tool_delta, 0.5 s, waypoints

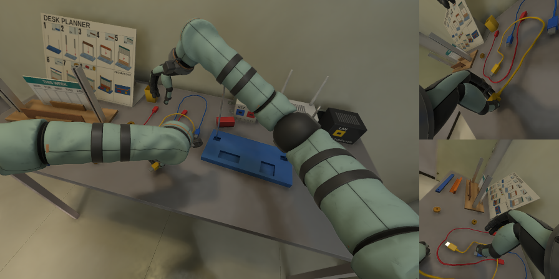R -120 299 431, -15 97 -17, -75 0 66, 34, tips 12 16 104, 18 62 106, 3 63 105. L -124 449 306, -5 100 -5, 71 0 -70, 12, tips 13 -26 104, 17 -51 105, 3 -50 105. Base. Camera 1247, 6 73 68, 100 -8 0

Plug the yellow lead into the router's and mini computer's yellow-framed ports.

R528506595502500492501t500500500i500500499 L467471498504500559488t501485495i500509497m500506498 B500500500
